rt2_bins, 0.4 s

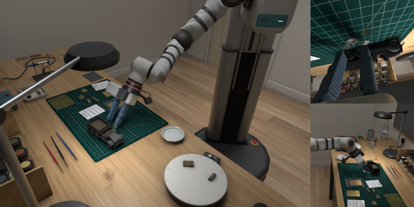R 470 -568 783, 49 -37 -79, 60 80 0, 32. Camera 1108 -378 1296, -83 -7 -55, -9 100 1

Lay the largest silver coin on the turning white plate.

0 127 128 118 128 128 128 170
